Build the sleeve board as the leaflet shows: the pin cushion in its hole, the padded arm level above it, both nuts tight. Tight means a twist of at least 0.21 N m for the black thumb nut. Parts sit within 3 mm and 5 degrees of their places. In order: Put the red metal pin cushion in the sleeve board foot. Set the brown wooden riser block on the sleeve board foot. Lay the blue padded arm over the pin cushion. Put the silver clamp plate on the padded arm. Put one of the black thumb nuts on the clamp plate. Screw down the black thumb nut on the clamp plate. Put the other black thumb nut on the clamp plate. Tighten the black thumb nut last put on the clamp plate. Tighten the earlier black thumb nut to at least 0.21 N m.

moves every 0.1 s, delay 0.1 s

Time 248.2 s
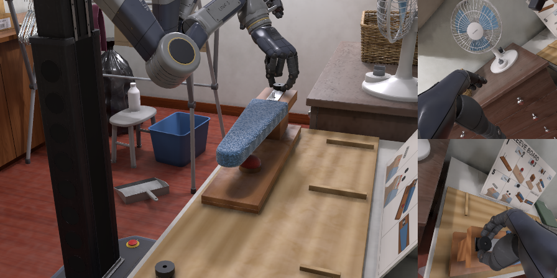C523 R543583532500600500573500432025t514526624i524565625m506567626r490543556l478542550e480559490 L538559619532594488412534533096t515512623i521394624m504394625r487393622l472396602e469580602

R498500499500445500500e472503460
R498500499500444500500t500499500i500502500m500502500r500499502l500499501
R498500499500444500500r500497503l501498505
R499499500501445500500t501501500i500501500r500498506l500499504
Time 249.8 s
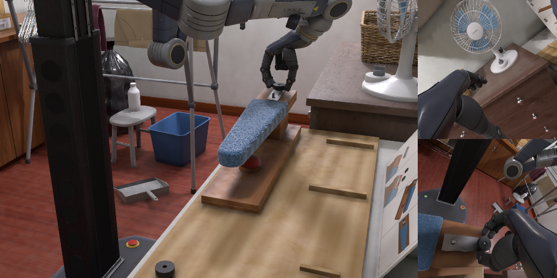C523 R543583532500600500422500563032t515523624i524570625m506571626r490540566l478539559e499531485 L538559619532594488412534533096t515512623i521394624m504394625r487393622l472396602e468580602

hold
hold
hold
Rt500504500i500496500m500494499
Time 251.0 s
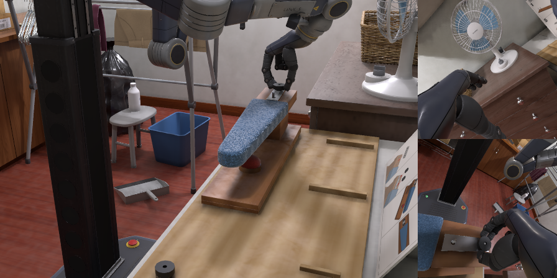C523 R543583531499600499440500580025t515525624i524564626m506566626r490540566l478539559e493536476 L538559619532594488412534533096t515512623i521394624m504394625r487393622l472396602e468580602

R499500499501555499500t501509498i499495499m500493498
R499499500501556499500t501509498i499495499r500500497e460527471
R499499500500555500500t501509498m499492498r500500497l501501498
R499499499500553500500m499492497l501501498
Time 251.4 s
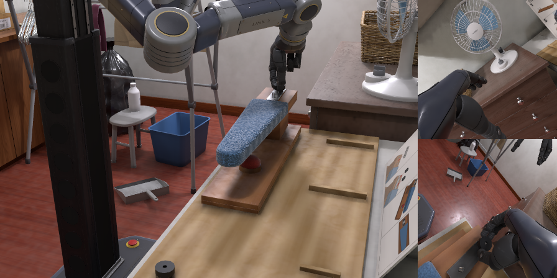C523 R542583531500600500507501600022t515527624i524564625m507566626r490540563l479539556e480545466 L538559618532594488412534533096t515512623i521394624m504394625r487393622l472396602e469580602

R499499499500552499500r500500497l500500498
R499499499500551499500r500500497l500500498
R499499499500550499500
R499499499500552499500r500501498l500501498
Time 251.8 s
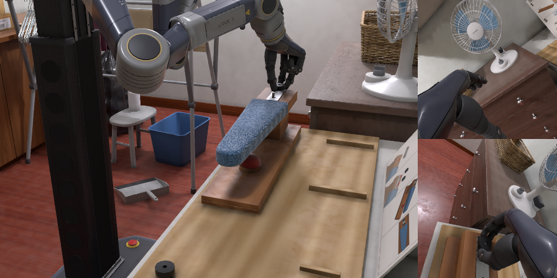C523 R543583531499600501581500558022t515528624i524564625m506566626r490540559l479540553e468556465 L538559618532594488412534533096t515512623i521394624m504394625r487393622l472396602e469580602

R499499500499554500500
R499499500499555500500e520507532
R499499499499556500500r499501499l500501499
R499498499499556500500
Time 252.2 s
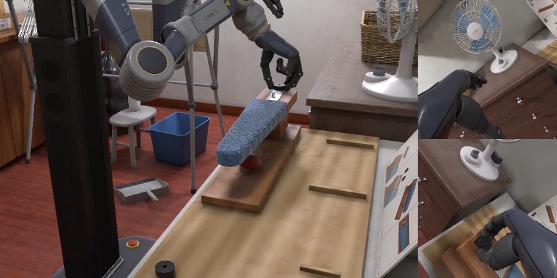C523 R543584531500600501598501482022t515528624i524564625m506565626r491541558l479541552e474560478 L538559618532594488412534533096t515512623i521394624m504394625r487393622l472396602e469580602

R498498499499556500500e530492543
R498498500499541499500t499505499i499496499m500495498r500501499
R498498500499518499500t499507499m500494498
R497498500499504500500t500508498i499495499r500501499
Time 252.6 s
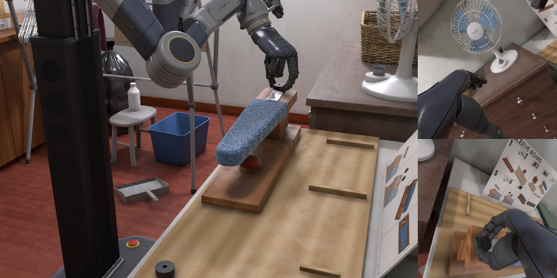C523 R543584531500600500567500426022t515527624i524564625m506565626r490542557l478542551e482558490 L538559619532594488412534533096t515512623i521394624m504394625r487393622l472396602e469580602

Rt501509498m500493498
hold
Rt500504499i500497499m500496499
R498499499t500499500i500500499m500500499
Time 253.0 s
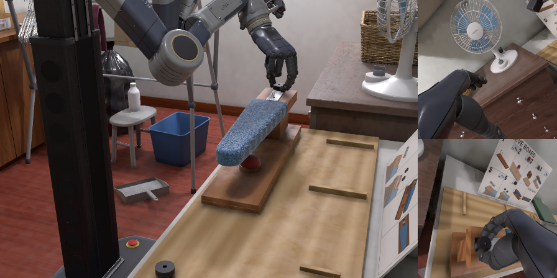C523 R543583531500600500564499423022t515528624i524564626m506566626r490543556l478542551e483558492 L538559618532594488412534533096t515512623i521394624m504394625r487393622l472396602e469580602

R498499499500485500500t500498500i500502500m500502500
R498499499501462501500t500497500i499503500m500503500
R498500499501448501500t499496500i500504500m500504500e474505459
R499500499500444500500i500503500
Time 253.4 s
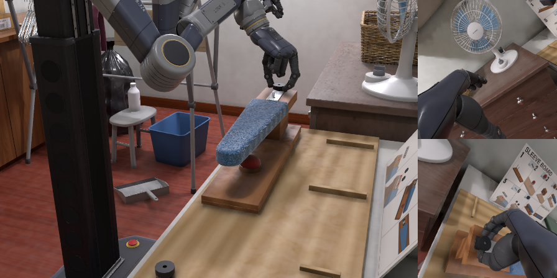C523 R543583531499600500587501451028t515525624i524567625m506568626r490543556l478542551e479559486 L538559619532594488412534533096t515512623i521394624m504394625r487393622l472396602e469580602

R499500500500444500500t500499500i500503500r500499502l500499501e475497461
R499500501501444500500r500497503l501497503
R499499501501445500500r500498506l500498505
R499499500501447499500r500499504
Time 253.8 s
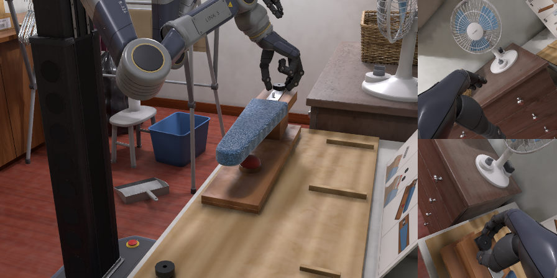C523 R542584531499600499595501532032t515523624i524570625m506571626r490540559l479539553e469558469 L538559618532594488412534533096t515512623i521394624m504394625r487393622l472396602e468580602

R499499499501449500500l500500502
R499499499501450500500m500500499r500500502l501500502
R499499501501449500500r500500502
R498499502501447501500m501499499r500500502
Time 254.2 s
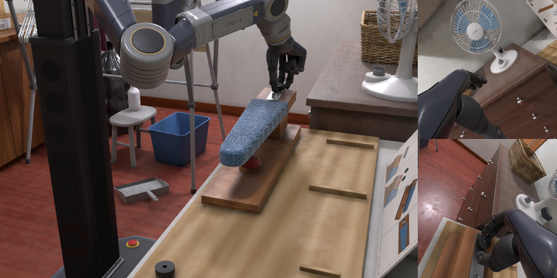C523 R542584531500600499538501593032t515523624i524570625m506571625r490540563l479539557e474548463 L538559618532594488412534533096t515512623i521394624m504394625r487393622l472396602e468580602

R500499501501445501500r500500502l500500502
R500499501501444500500r500500502e541472527
R499499500501444500500r500500502
R499499500500445500500
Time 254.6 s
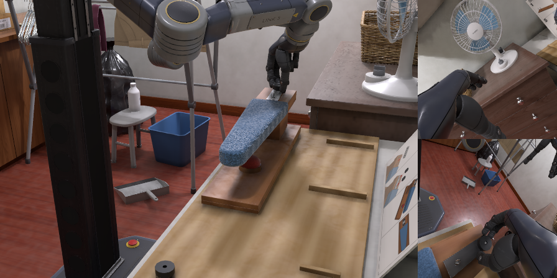C523 R543584531500600500467500594032t515523624i524570625m507570625r490540565l478539559e487540470 L538559618532594488412534533096t515512623i521394624m504394625r487393622l472396602e468580602

R499499500500452500500
R499498500500472500500
hold
hold
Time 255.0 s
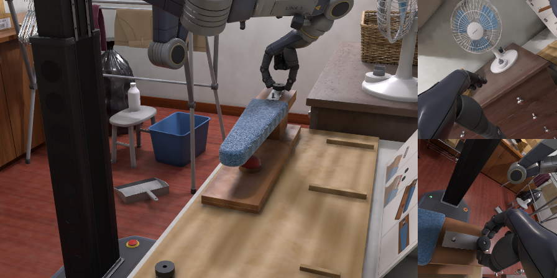C523 R543583532499600500422499562032t515523624i524570625m507570625r490540566l478539559e499530485 L538559619532594488412534533096t515512623i521394624m504394625r487393622l472396602e468580602

hold
hold
R499500500t500501500i500499500m500499500
R498500500t500504500i500495500m500496500
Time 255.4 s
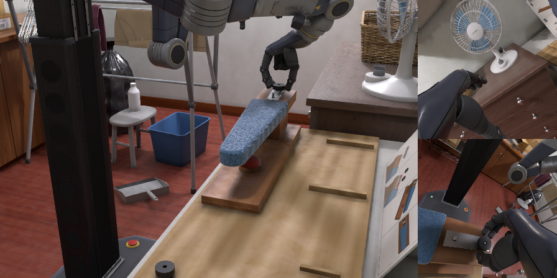C523 R543583531500600500422500562032t515523624i524570625m507570625r490540566l478539559e499530485 L538559618532594488412534533096t515512623i521394624m504394625r487393622l472396602e468580602

R498500500t500504500
Rt500504500i500495500m500496500
R499500500500501500500t500504500i500495500m500496500
R499500500500505500500t500499500i500499500m500496500
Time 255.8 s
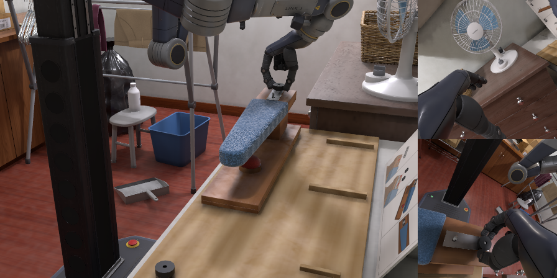C523 R543583531500600500422500563025t515526624i524566626m507566625r490540566l478539559e499530485 L538559618532594488412534533096t515512623i521394624m504394625r487393622l472396602e468580602

R499500500500524499500t500503499i500498499m500499499e488509477
R499500499500544499500t501507498i499498499m499499499r500500497l501501498
R498500498500553500500i499497499
R498500499501555500500t501507499i499496499m500497499r500500497l501500497e461527463
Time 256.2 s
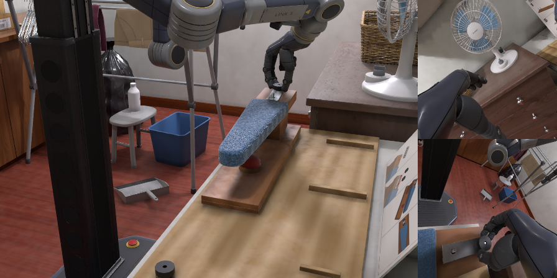C523 R543584531500600499457501590023t514527624i524565625m506566625r490540564l479540558e493535476 L538559618532594488412534533096t515512623i521394624m504394625r487393622l472396602e469580602

R499499500500556499500t502506499m500496499r500500497l500500498
R499499500500555499500l500500498
R499500500501552499500r500500497l500500498
R499499500501550500500
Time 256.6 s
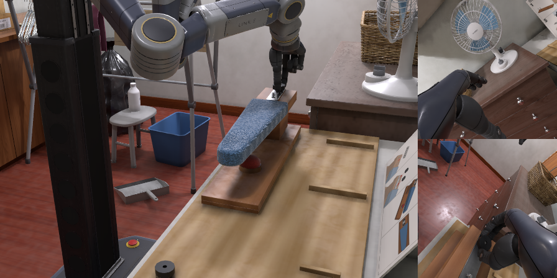C523 R543584531500600499536501593023t515528624i524565625m506566625r490540561l479540555e477546463 L538559618532594488412534533096t515512623i521394624m504394625r487393622l472396602e469580602

R499499500500549500500r500501498l500501498
R499499501500548500500
R499499500500550500500e499514516
R499499500500553500500r500501499l500501499
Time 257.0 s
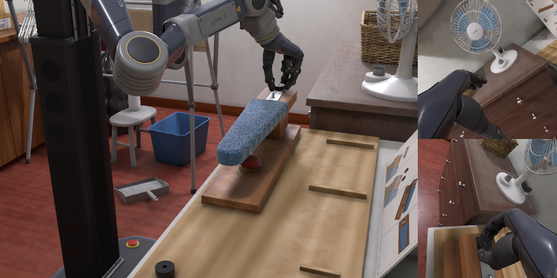C523 R542584531499600501589500545023t515528624i524565625m506566625r490541559l479541553e469554463 L538559618532594488412534533096t515512623i521394624m504394625r487393622l472396602e469580602

R499499500499555499500
R499499500499555499500e525505538
R499499500499556500500
R499499500499556500500
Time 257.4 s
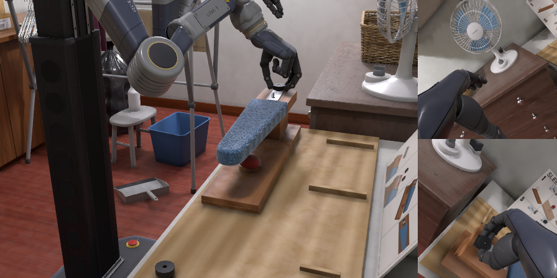C523 R542584531500600501594500466023t515527624i524565625m506566625r490542558l478542552e474558476 L538559618532594488412534533096t515512623i521394624m504394625r487393622l472396602e469580602

R499498500499545500500e524493538
R498498500499524500500
hold
hold
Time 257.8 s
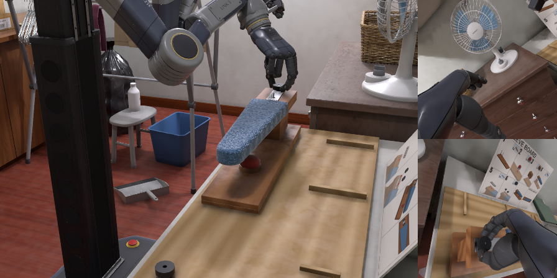C523 R543584531501600500564500423023t514527624i524565625m506566625r490542558l478542552e483557490 L538559618532594488412534533096t515512623i521394624m504394625r487393622l472396602e468580602

hold
hold
R499499500t501504499i500498499m500498499
R499499500500496500500t500501500i500499500m500499500
R499499500500479500500t500498500i500501500m500501500
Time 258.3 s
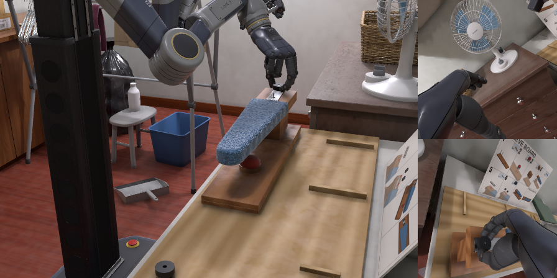C523 R542584531500600500565500424023t515527624i524565625m506566625r490542558l478542552e483557491 L538559618532594488412534533096t515512623i521394624m504394625r487393622l472396602e468580602

R499499500500462501500t500497500i500503500m500503500e483503468
R498500499500454501500t500496500i500504500m500504500
R498500499500452500500e476501462
R498500499501452500500t500499500i500503500r500500502l500499501
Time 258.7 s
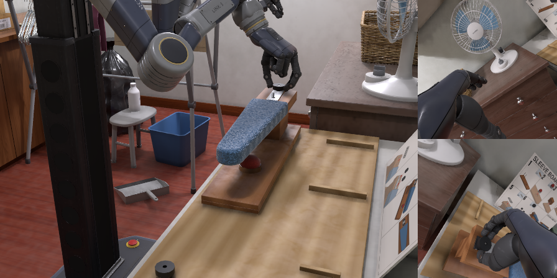C523 R543584532499600500592500462029t515524624i524567625m506569625r490542558l478542552e477558480 L538559618532594488412534533096t515512623i521394624m504394625r487393622l472396602e468579602

R499499499501452500500r500498503l500500503
R499499500501451500500r500497504l500498505e487487470
R499500500500451500500r500498503l500499503
R499500499501452500500
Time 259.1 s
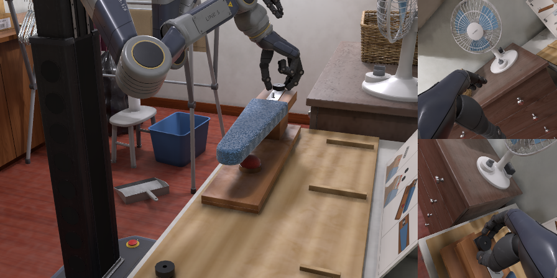C523 R542584532499600500594501533032t515523624i524570625m506570625r490540561l478541555e469555466 L538559618532594488412534533096t515512623i521394624m504394625r487393622l472396602e469580602

R499499499501452500500r500500502l500500502
R499499500501452500500
R500499501501452500500
R500499501501452501500r500501502l501499501
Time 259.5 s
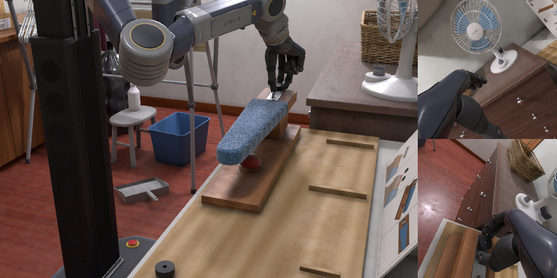C523 R542584531500600499549501587032t515523624i524570625m506571625r490539564l478540558e473547460 L538559618532594488412534533096t515512623i521394624m504394625r487393622l472396602e468580602

R500499500501455500500l501499501
R499499501501471500500
hold
hold
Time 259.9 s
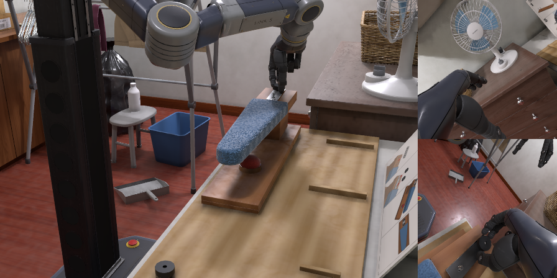C523 R543584532500600501491499600032t515523624i524570625m506571625r490540566l479539559e483541466 L538559618532594488412534533096t515512623i521394624m504394625r487393622l472396602e468580602

R498499499
hold
hold
R500500500t500505500i500495500m500495500
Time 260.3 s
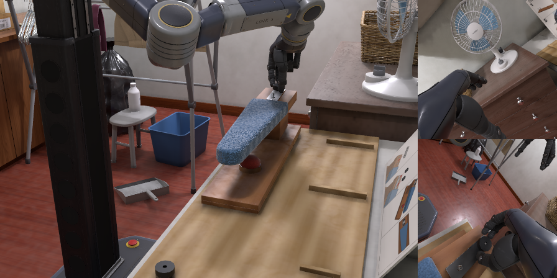C523 R542583531500600501490499600032t515523624i524570625m506571625r490540566l479539559e484541467 L538559618532594488412534533096t515512623i521394624m504394625r487393622l472396602e468580602

hold
Rm500495500
R499499500500501500500t500499500i500495500m500495500
Rm500499500
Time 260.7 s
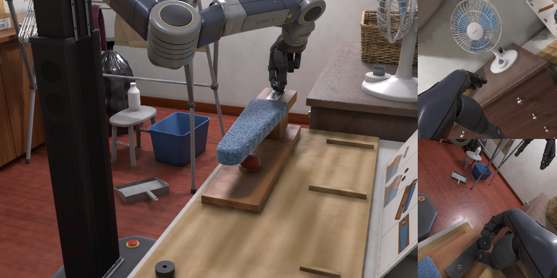C523 R543584531499600500490500600025t515526624i524566625m506566626r490540566l479539559e484541467 L538559618532594488412534533096t515512623i521394624m504394625r487393622l472396602e468580602

R499500500500503499500t500501500i499500500m500499499
R499500499500512499500t501513497i499495498m500494497r500501499l500500499e492503492
R499499499500522500500t502525492i498490496m500489495r500500497l500500497
R499499499500527500500i498489497m500489496l501500497
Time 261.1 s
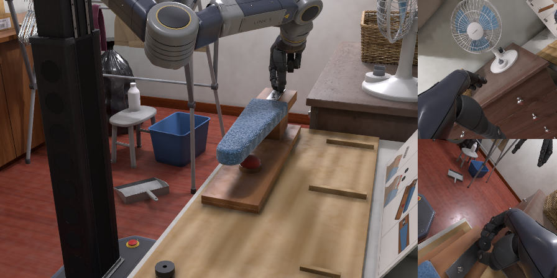C523 R543584532500600500499500600024t515526624i524564625m506565625r491540565l479539559e482541465 L538559618532594488412534533096t515512623i521394624m504394625r487393622l472396602e469580602

R499499500500528500500t503522493m499488495r500500497
R499499500500528500500r500500497l501501497
R499499500500528500500i498489496m499487495e486506493
R499499500500528499500t503522493r499500497l500500498
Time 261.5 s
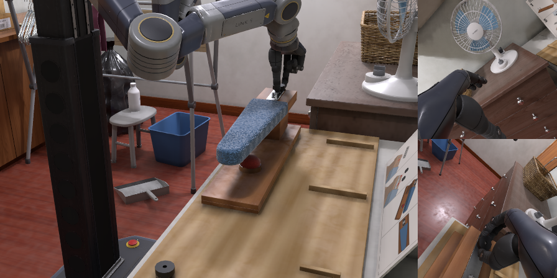C523 R543584531499600500539500592021t514528624i524564625m506565625r491540562l479539556e475546461 L538559618532594488412534533096t515512623i521394624m504394625r487393622l472396602e469580602

R499499500500528499500i498488496r499500497l500500498
R499499500500529500500t503524492l500500498
R499499500500529500500r500501498l500501498
R499498500500528500500t504525492m500487495
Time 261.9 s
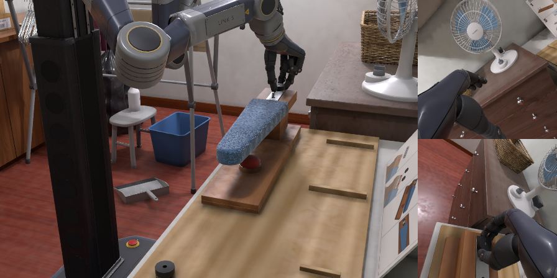C523 R543584532500600500573500568021t514528624i524563625m506564625r490540558l479540553e470549460 L538559618532594488412534533096t515512623i521394624m504394625r487393622l472396602e468580602

R499498500500528500500t505525491i498488496l500501499e502508509
R499499500500528500500t505526491m500486494r500501499l500501499
R499498500500526500500i498487496
R499498500500517500500t506528489i498487495m499484493r500501499l500501499
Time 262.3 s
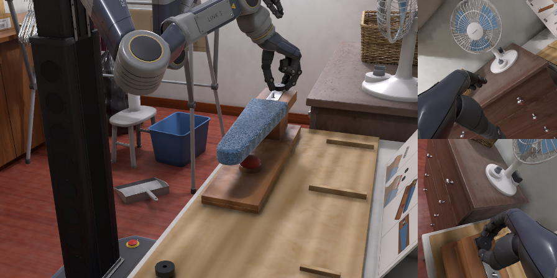C523 R543584532500600501595500532021t513528624i524563625m506565625r490541557l478541552e469554464 L538559618532594488412534533096t515512623i521394624m504394625r487393622l472396602e469580602

Rt507530488i498486495r500502499
R499498499t508531488m499483493
hold
Rt508530488
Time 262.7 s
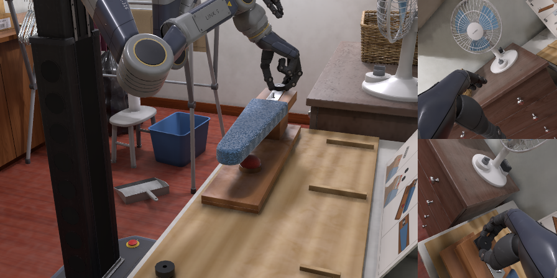C523 R543584531500600501598500518019t512528624i525562625m505563625r490543556l478542551e470555467 L538559618532594488412534533096t515512623i521394624m504394625r487393622l472396602e469580602

hold
hold
R499497500
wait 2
R499497500500512500500t509531488i496486495m500485493
R499497500500524500500
R499497500500528500500e513501518
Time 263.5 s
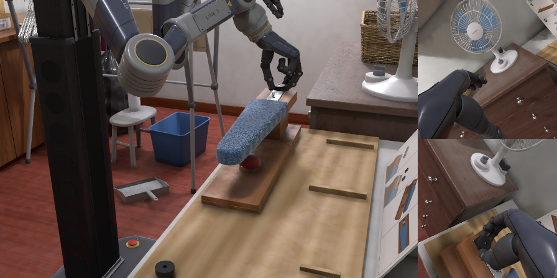C523 R543584531500600501599500511019t513529624i525563625m505564625r490543556l478542551e471556468 L538559618532594488412534533096t515512623i521394624m504394625r487393622l472396602e469580602

R499497500499526499500
R499497500499517499500
hold
hold
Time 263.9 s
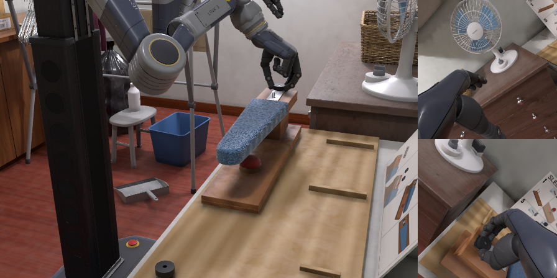C523 R543584531500600500597500477020t512529624i524563625m505564625r490543556l478542551e475557475 L538559618532594488412534533096t515512623i521394624m504394625r487393622l472396602e468580602

R498497500500512500500
R498497500500522500500
R498497500500516500500t510530488i497484494
R499497500500506500500
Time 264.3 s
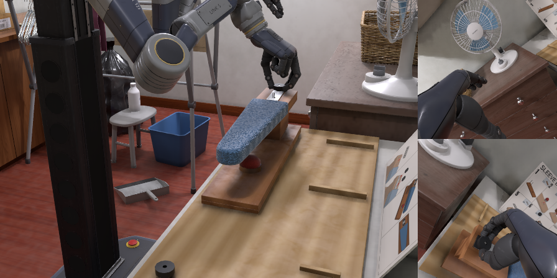C523 R543584532500600500592500461020t512529624i524563625m505564625r490543556l478542551e477557479 L538559618532594488412534533096t515512623i521394624m504394625r487393622l472396602e468580602

hold
Rt512530488
R498497500500502500500
R498497500500508500500e507496504
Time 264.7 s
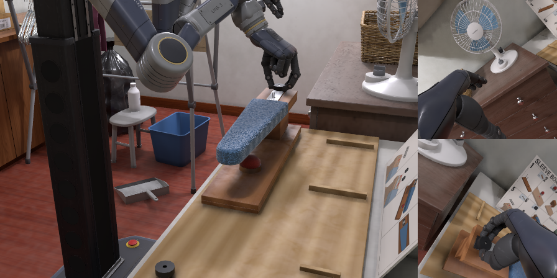C523 R543584532500600500590500457019t512529624i525563625m505564625r490543556l478542551e478557480 L538559618532594488412534533096t515512623i521394624m504394625r487393622l472396602e468580602

R499497500500512500500
R499497500500509500500
hold
hold
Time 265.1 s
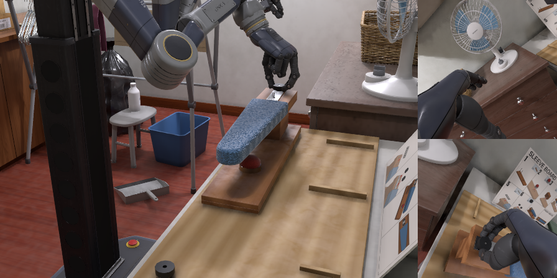C523 R543584532500600500585500447019t513529624i525562625m505564626r490543556l478542551e480556482 L538559618532594488412534533096t515512623i521394624m504394625r487393622l472396602e468580602

R498497499500508500500t512530487m500483492
R498497499500514500500
R499497500499510500500
hold
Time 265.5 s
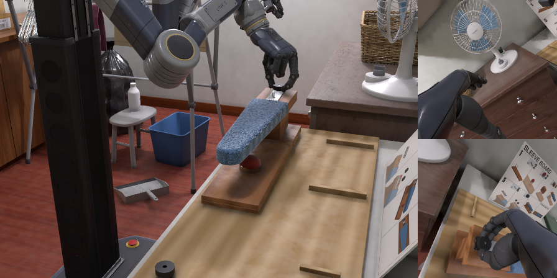C523 R543584532500600500578500437019t513529624i525563625m506564626r490543556l478542551e482556485 L538559618532594488412534533096t515512623i521394624m504394625r487393622l472396602e468580602

hold
Rt510523492i497488496m499487495
Rt503508498i499496498m500495498
Rt500499500i500501500m500501500
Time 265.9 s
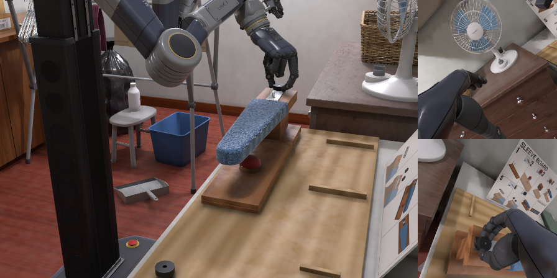C523 R543584532500600500578500437020t513529624i525563625m506565626r490543556l478542551e482556485 L538559618532594488412534533096t515512623i521394624m504394625r487393622l472396602e468580602

Rt500498500i500502500m501502500
R498498499t501497500i500503500m500503500
Rt501497500i500504500m500504500
Rt501491500i500511500m500509499r500498504l500498504
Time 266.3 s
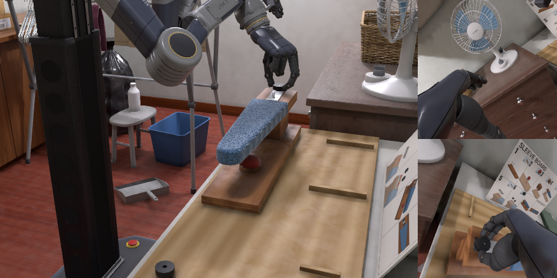C523 R543583531500600500577500436026t513525624i525566625m506568626r490543556l478542551e482556486 L538559618532594488412534533096t515512623i521394624m504394625r487393622l472396602e468580602

Rt501493500i499509500m500507499r500499504l500499503
Rt501495500r500498507l501498506
Rt501499500
R498498500i499500500r499500504l500500503
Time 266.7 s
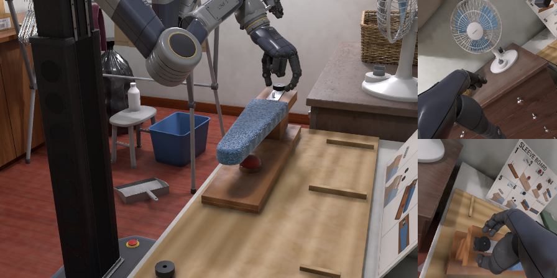C523 R543583531500600500577500436042t514518624i524575625m506575625r490541563l479539556e482556486 L538559618532594488412534533096t515512623i521394624m504394625r487393622l472396602e468580602

R498490498r500500502l500500502
R496482493r500500502l500500502
R490480480501497500500
R484482465501494500500r500500501e483502470
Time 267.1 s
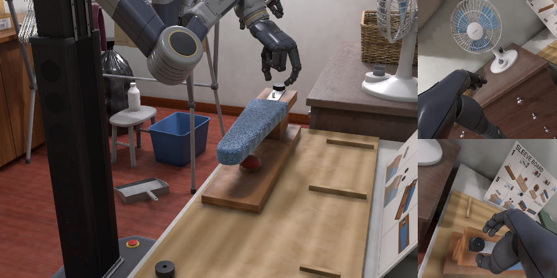C523 R542578529500600500578500437042t514518624i524575625m506575625r490541565l478539559e483555485 L538559618532594488412534533096t515512623i521394624m504394625r487393622l472396602e468580602

R479488454500492500500e470506462
R476495448500491500500e458509461
R476499446500490500500e448511465
R476501447500490500500e443510471
